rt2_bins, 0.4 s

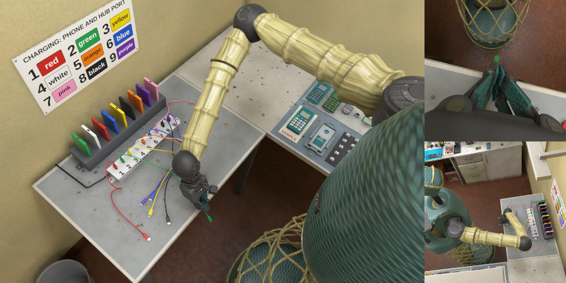R 477 -60 24, -31 12 -94, 35 94 0, 2. Camera 382 350 1117, 11 -52 -84, -94 -32 7

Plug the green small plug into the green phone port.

0 128 125 144 128 128 133 255
